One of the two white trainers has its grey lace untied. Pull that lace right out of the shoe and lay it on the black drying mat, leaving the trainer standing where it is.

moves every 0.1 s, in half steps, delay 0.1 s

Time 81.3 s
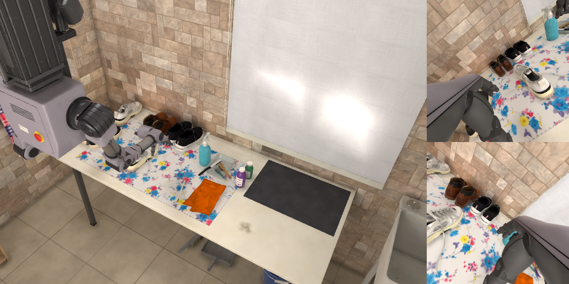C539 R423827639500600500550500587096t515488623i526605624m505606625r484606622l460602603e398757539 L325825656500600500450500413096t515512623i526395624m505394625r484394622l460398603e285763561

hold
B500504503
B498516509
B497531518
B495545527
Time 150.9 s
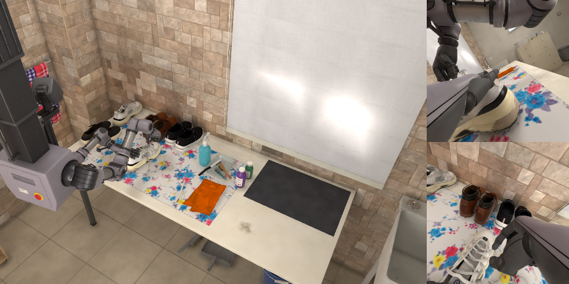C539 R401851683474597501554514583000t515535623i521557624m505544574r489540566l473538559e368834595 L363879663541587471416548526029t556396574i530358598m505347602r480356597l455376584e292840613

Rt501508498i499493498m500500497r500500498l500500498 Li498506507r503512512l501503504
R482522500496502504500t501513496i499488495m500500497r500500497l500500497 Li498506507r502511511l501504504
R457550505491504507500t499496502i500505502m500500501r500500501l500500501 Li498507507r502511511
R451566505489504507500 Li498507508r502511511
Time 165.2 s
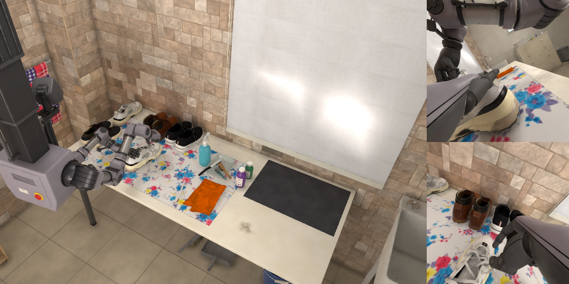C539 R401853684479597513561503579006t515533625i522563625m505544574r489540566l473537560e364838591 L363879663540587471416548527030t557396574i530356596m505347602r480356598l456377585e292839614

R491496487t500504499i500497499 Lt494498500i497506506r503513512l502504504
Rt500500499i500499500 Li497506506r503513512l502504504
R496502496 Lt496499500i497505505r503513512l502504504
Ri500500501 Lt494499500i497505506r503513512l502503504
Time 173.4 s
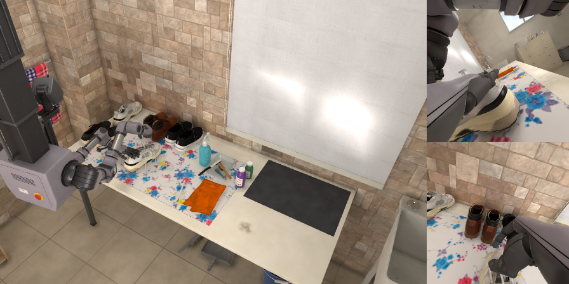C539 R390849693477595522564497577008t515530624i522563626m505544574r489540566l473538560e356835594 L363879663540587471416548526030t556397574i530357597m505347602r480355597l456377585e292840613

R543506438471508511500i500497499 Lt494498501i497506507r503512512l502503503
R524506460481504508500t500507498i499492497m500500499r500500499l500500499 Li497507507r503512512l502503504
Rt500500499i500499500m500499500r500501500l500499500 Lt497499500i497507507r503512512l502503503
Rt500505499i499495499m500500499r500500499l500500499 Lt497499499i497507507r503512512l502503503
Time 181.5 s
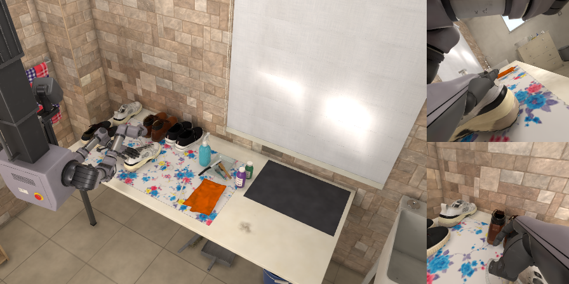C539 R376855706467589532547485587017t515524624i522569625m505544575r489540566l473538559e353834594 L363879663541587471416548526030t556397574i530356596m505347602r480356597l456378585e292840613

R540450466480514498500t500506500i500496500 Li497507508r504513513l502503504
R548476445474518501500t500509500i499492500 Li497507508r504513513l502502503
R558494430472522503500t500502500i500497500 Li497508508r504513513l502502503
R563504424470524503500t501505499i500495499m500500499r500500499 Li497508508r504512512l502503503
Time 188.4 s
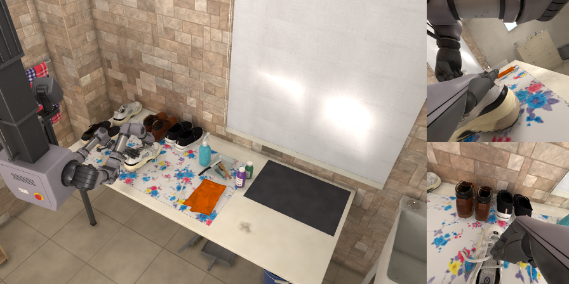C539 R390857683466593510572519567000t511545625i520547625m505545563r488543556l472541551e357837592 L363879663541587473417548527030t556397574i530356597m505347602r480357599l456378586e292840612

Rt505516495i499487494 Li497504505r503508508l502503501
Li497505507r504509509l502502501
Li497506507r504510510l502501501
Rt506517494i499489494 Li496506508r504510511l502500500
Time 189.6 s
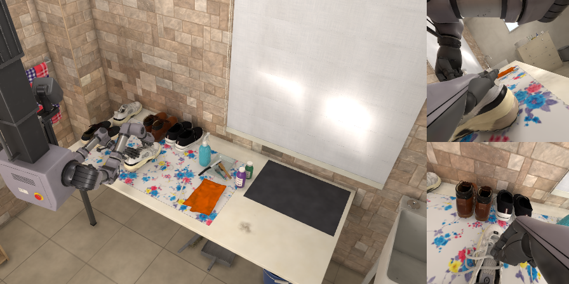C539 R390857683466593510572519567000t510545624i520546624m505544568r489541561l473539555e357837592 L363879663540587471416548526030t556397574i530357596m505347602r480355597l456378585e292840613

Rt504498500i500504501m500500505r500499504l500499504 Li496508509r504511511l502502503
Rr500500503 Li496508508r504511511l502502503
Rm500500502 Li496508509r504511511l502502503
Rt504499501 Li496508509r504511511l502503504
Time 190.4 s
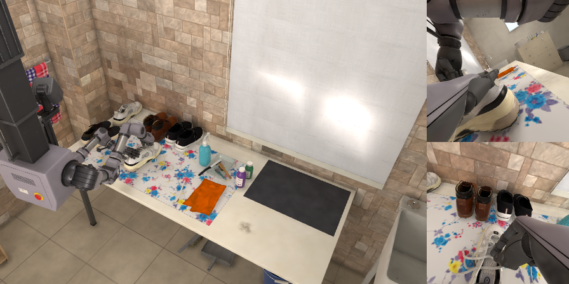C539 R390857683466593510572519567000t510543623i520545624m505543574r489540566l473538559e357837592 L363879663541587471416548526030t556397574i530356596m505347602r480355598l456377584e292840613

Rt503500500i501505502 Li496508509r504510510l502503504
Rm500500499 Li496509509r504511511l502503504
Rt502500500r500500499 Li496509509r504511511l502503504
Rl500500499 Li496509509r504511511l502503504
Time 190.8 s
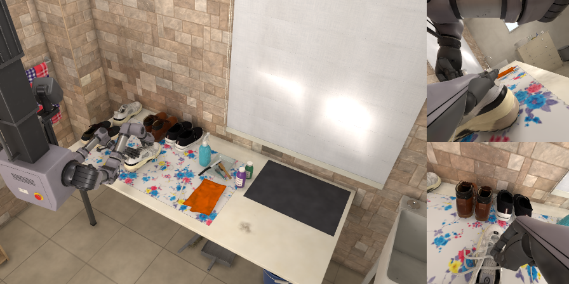C539 R390857683466593510572519567000t510543623i520546624m505543573r489540565l473538559e357837592 L363879663541587471416548526029t556397574i530358598m505347602r480355598l456378585e292840613

Rt502500500m500500499 Li496508508r504511510l502503503
Rt502501500i500503501m500500498r500500498l500500498 Li496507508r504511510l502503503
Ri500502500m500500497r500500497 Li496507508r504511510l502503504
Ri500501500m500500497l500501498 Li496507508r504511511l502503504
Rr500501498l500501498 Li496507508r504512511l502503504
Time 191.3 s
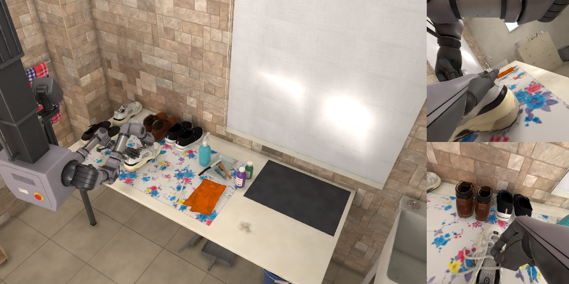C539 R390857683466593510572519567000t510544622i520547625m505543571r489540563l473538557e357837592 L363879663541587471416548526030t556397574i530357597m505347602r480355597l456378585e292840613

Rt502501499m500500498 Li496507508r504512511l502503504
R492484503500496500500 Li496508509r504511511l502502503
R487456513502488500500t502500500r500500499 Li496508509r504512512l502502503
R482434520506484501500i500501501 Li496508509r504512512l502503504
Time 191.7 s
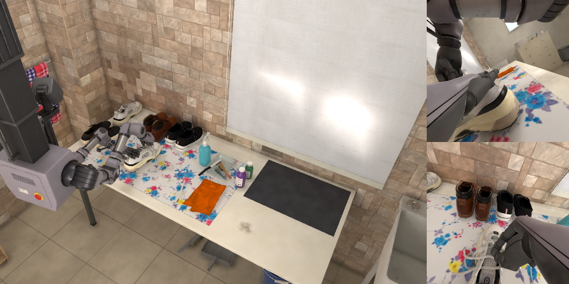C539 R390855684466593510571519568000t510544622i520548624m505543568r488541561l473539555e358835594 L363879663541587471416548526030t556397574i530356596m505347602r480356597l456377585e292840613

R481428522506484501500 Li496508509r504511511l502503503
R479426524506482501500t502500500 Li496508509r504511511l502502503
R479426526506482499500 Li496508509r504511511l502503503
R479426528510482499500 Li496508509r504511511l502503504
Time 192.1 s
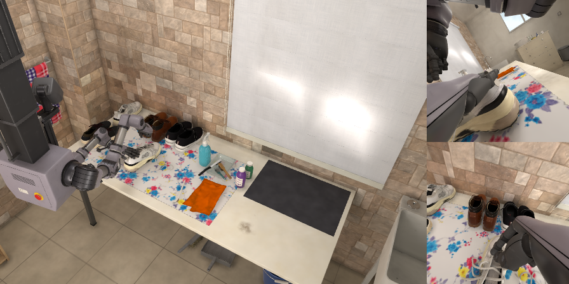C539 R387841689465593510563516576000t510544622i520548625m505543568r488541560l473539555e359830598 L363879663541587471416548526030t556397574i530356596m505347602r480356598l456378585e292840613

R477424528514482500500 Li496508509r504511511l502503504
R479424530514484498500i500502500 Li496508509r504511511l502503503
R476420532516484498500 Li496509509r504511511l502503503
R476426534516484498500 Li496509509r504511511l502503503
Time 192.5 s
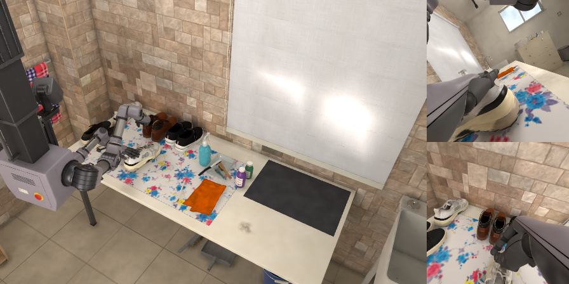C539 R383825695465593513553508585000t510543622i520548625m505543568r488541560l473539555e360821604 L363879663541587472416548526030t556397574i530356596m505347602r480356598l456378585e292840613

R476428534516482500500t501500500 Li496509509r504511511l502503503
R478468532512486501500 Li496508509r504511511l502503504
R485530527506490503500 Li496508509r504511511l502503504
R485580525502494504500 Li496508509r504511511l502503504
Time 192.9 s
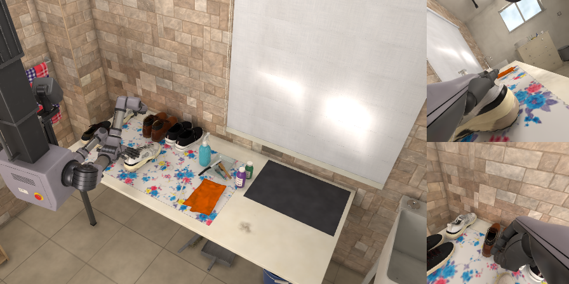C539 R378813704464591519542498591000t510544622i521549624m505543568r488541560l473539555e361813608 L363879663541587471416548526030t556397574i530357597m505347602r480355597l456379586e292840613

R485600523501496506500 Li496508509r504511511l502502503
R487604523501496506500 Li496508509r504511511l502502503
R487608523499496506500 Li496509509r504511511l502502503
R487608523499496506500 Li496509509r504511511l502502503
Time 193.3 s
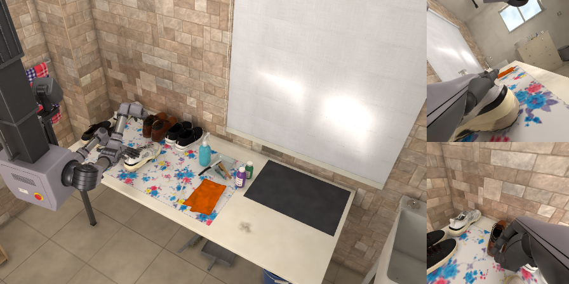C539 R376832709459590517538499593000t510544622i521549624m505543568r488541560l473539555e361818606 L363879663541587471416548526030t556397574i530356596m505347602r480355598l456378585e292840613

R487608523501496506500t502500500 Li496509509r504511511l502502503
R490584515 Li496508508r504511511l502503503
R493540505500500502500 Li496508509r504511511l502503504
Li496507508r504511511l502503503
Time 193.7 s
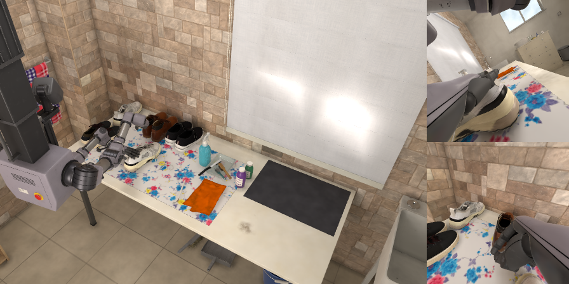C539 R374850714456588516535501594000t510544622i521549625m505543568r488541560l473539555e363818606 L363879663541587472416548526029t556397574i530358598m505347602r480355598l456378585e292840613

Li496507508r504511511l502503503
R498502496 Li496508509r504511511l502503504
R511502477496506498500t501499500i500502501r500500501 Li496508509r504511511l502503504
R531500451490516495500t501493501i501507502m500500503r500499503l500499502 Li496508509r504511511l502503504
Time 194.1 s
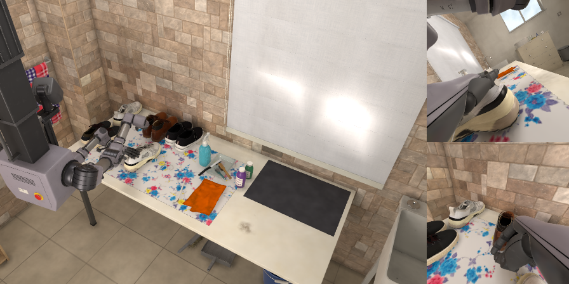C539 R374850713456588516536501593000t510544622i521549625m505543568r488541560l473539555e363819605 L363879663541587471416548526030t556397574i530356596m505347602r480355598l456378585e292840613

R544502430485524494500t500488501i501512502m500500505r500499505l500499504 Li496509509r504511511l502503503
R551502423483528494500t501489501i501511501m500500505 Li496509509r504511510l502502503
R553500421483528494500t502493501r500500503 Li496509509r504511510l502502503
R551500423483528492500t502498501i500502500l500500501 Li496508508r504511510l502502503
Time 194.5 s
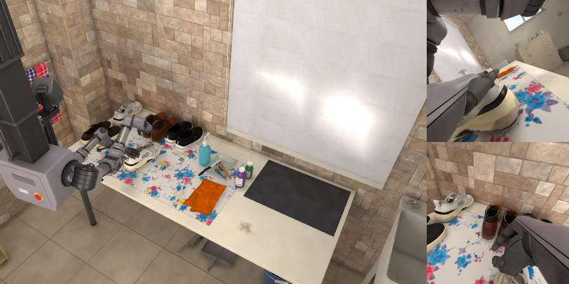C539 R385850700463592515552508585005t511533623i522561626m505543573r489540565l473538559e361829599 L363879663541587471416548526029t556397574i530358598m505347602r480355597l456378585e292840613

R551500423483528492500t502500501m500500501 Li496508509r504511511l502503504
R550502425483528494500 Li496507508r504511511l502503504
R541502440485522494500t501501500i500499499 Li496507508r504512511l502503504
R517502470t501501500 Li496508508r504511511l503503504
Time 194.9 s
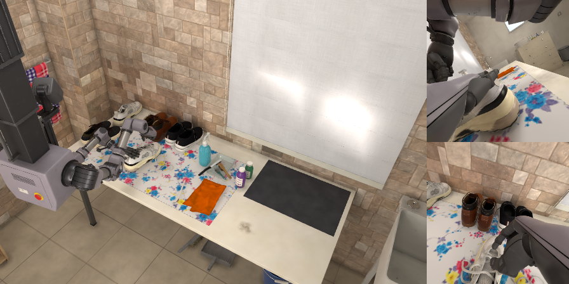C539 R396850685470595511568513572006t513532624i522561626m505543574r489540566l473538559e362835594 L363879663541587471416548526030t556397574i530357597m505347602r480356597l456377585e292840613

Li496508508r504511511l503503504
Li496507508r504511511l503503504
Rt501501500i500499500 Li496507508r504511511l502503503
Li496507508r504511511l502503503
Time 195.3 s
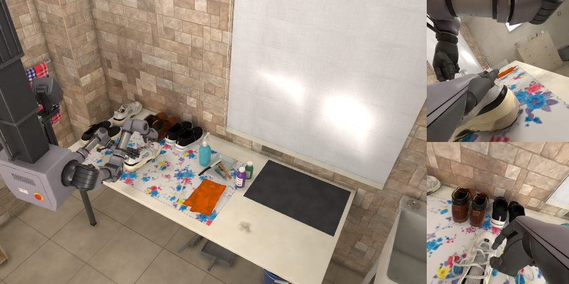C539 R397850683471595510570514570005t514533624i522561625m505543574r489540566l473538559e362835594 L363879663541587472416548526029t556397574i530358598m505347602r480355597l456377585e292840613

R488512497498498502500 Li496508509r504511511l502503503
R470534497493496505500t501503500i500496499m500500499r500500499 Li496508509r504511511l502503504
R456554497489494507500t500499500i500499500m500501500r500499500 Li496508509r504511511l502503504
R462556498491496505500t500501500i500498500r500500499 Li496508509r504511511l502503504
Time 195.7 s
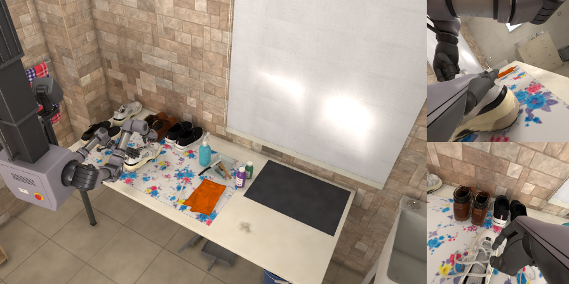C539 R395852683470595507569517571003t515534624i521559625m505543574r489540566l473538559e361835594 L363879663541587471416548526030t556397574i530356596m505347602r480355597l456379585e292840613

R476548497496498502500t500499500i500502500r500500501 Li496508509r504511511l502502503
R486542498i500501500 Li496509509r504511511l502502503
R490534499m500499500 Li496509509r504511511l502502503
R496524498 Li496509509r504511511l502503503
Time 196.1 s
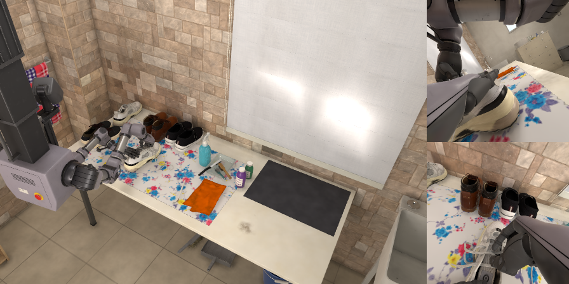C539 R390863683467595503567521572003t515534624i521559625m505544574r489540566l473538559e358837592 L363879663541587471416548526030t556397574i530357597m505347602r480355597l456378585e292840613

R498516496 Li496508509r504511511l502503504
Rt500502500i500498500r500500499 Li496508509r504511511l503503504
Rt501506499i500494498m500500498r500500498l500500499 Li496508509r504511511l502503503
R496502498t501510497i499490496m500500497r500500497l500500497 Li496508509r504511511l503503504
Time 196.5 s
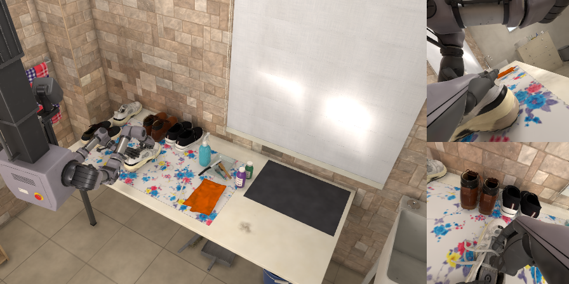C539 R390866683468595503567521572001t515534624i521558625m505543574r489540566l473538559e358838592 L363879663541587471416548526030t556397574i530357597m505347602r480355598l456378585e292840613

Rt501511497i499489496m500500497r500500497 Li496508509r504511511l502503503
Rm500500497r500500497 Li496508509r504511511l502503503
Rm500500497r500500497l500500498 Li496508509r504511511l502502503
Rt500508497m500500497r500500497l500500498 Li496508509r504511511l502503504
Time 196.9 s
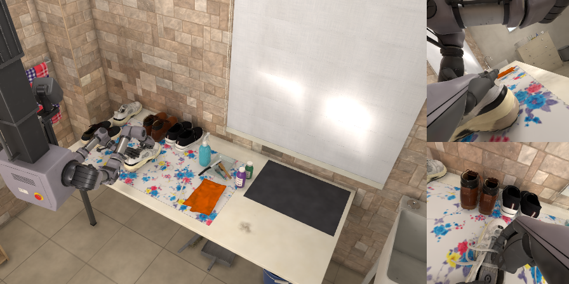C539 R390866683468595503567521572000t516540623i521552623m505543570r489540562l473538557e358838592 L363879663541587471416548526030t556397574i530356596m505347602r480355598l456379586e292840613

Ri500493497m500500497r500500497l500500498 Li496508509r504511511l502503504
Rt501508497m500500497r500501497l500500498 Li496508509r504511511l502502503
Rm500500497r500501497l500501498 Li496508509r504511511l502502503
Rm500500497l500501498 Li496509509r504511511l502502503
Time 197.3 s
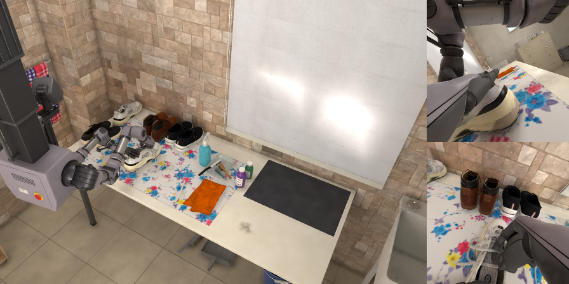C539 R390866683468595503567521572000t515541623i521552623m505543567r489540559l473538554e358838592 L363879663541587471416548526030t556397574i530356596m505347602r480355598l456378586e292840613

Rr500501498l500501498 Li496509509r504511511l502503503
Rm500501498 Li496509509r504511511l502502503
R496492498500498502500r500501499l500501499 Li496508508r504511511l502503503
R494472501502496504500r500501499l500501499 Li496508509r504511511l502503503
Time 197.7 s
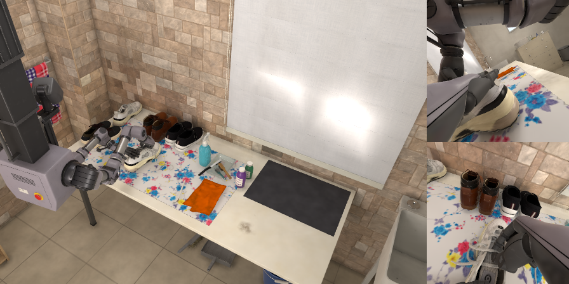C539 R390866683468595503567521572000t515541623i521552623m505544564r488542556l473539552e358838592 L363879663541587471416548526029t556397574i530358598m505347602r480355597l456378585e292840613

R495456506m500501499 Li496508509r504511511l503503504
R495450506504496504500l500501499 Li496508509r504511511l502503504
R496460504 Li496508508r504511511l503503504
R496480500 Li496508509r504511511l502503504
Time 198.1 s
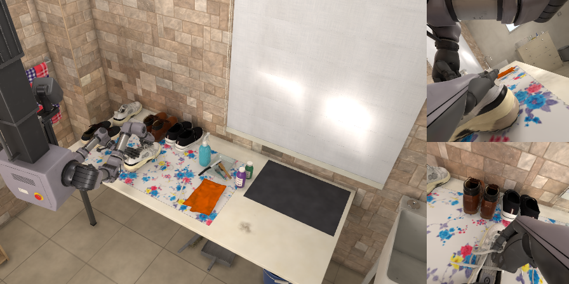C539 R389858684465594504565521573000t515541622i521552623m505545563r488543556l472540551e359835594 L363879663541587471416548526030t556397574i530357597m505347602r480355598l456378585e292840613

Li496508508r504511511l502502503
Li496507508r504511511l502502503
Lt497499499i496508508r504511511l502503503
Li496507508r504511511l503503504
